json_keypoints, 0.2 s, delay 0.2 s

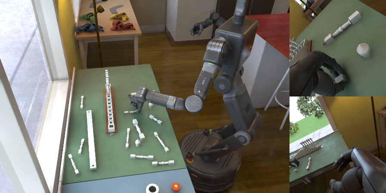R 371 -293 1077, -22 84 -50, 97 25 0, 24, tips 15 27 124, 24 66 125, 6 66 125, -10 40 66, -22 39 59. L 379 460 817, 5 5 -100, -78 63 0, 13, tips 15 -31 124, 24 -59 126, 6 -60 125, -10 -41 66, -21 -39 59. Base. Camera -415 1511 1893, 46 -66 -59, -82 -58 0
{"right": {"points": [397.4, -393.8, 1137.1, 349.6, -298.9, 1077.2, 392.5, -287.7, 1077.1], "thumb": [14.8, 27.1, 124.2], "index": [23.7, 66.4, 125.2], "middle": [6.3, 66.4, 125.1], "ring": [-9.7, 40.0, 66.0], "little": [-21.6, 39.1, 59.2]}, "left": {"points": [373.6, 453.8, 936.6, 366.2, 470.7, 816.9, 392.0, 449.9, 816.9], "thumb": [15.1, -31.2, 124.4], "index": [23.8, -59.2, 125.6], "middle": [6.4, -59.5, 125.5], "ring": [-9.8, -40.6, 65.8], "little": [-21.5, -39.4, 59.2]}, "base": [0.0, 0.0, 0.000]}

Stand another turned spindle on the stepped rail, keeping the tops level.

{"right": {"points": [397.7, -393.6, 1137.1, 349.8, -298.7, 1077.2, 392.7, -287.4, 1077.1], "thumb": [15.5, 26.5, 124.3], "index": [23.7, 66.5, 125.2], "middle": [6.3, 66.6, 125.2], "ring": [-9.8, 40.0, 66.2], "little": [-21.3, 39.1, 58.5]}, "left": {"points": [373.6, 454.0, 940.2, 371.3, 466.8, 820.5, 386.9, 454.2, 820.5], "thumb": [17.2, -51.9, 117.1], "index": [21.6, -50.3, 122.3], "middle": [5.5, -50.3, 121.3], "ring": [-9.8, -40.6, 60.9], "little": [-21.0, -39.4, 56.2]}}
